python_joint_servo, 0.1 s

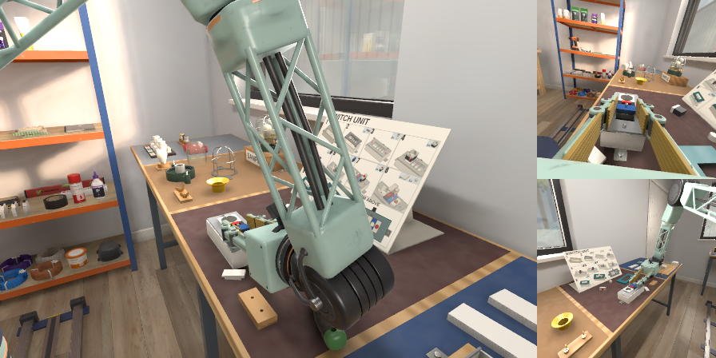R joints 38 58 102 51 89 15, 644 -150 71, 1 97 -23, 100 -1 0, 46. Torso joints 92. Base. Camera 412 -710 390, 45 83 -33, 87 -48 -3
arm.servo_j([0.665, 1.013, 1.784, 0.883, 1.558, 0.267])
arm.gripper.move(0.046)
torso.move(0.092)
base.move(0.000, 0.000, 0.000)

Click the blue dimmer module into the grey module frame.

arm.servo_j([0.662, 1.017, 1.783, 0.878, 1.530, 0.267])
arm.gripper.move(0.025)
